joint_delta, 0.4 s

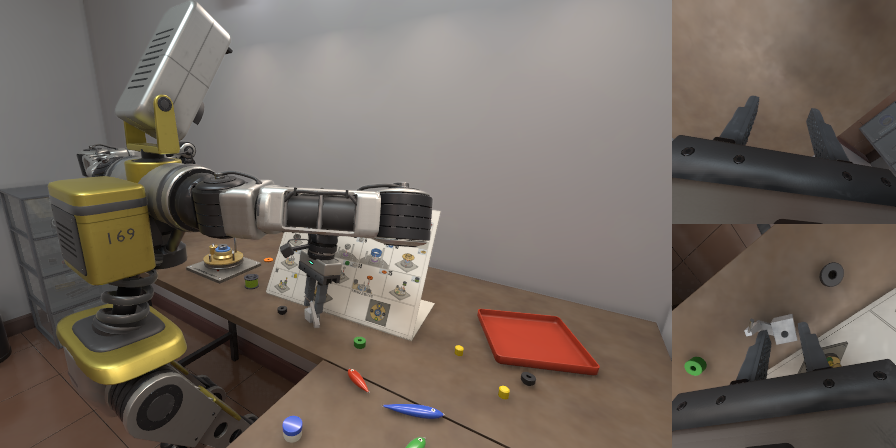R joints 95 68 -113 135 -92 77 -98, 264 -231 39, -17 4 -99, 28 96 0, 34. L joints 118 85 -112 90 -88 95 -147, 379 514 147, 0 0 -100, -48 88 0, 58. Torso joints 362. Base. Camera -273 -723 453, 75 60 -28, 63 -78 1

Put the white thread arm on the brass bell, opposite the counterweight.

R483496493494480486501500 B500500500
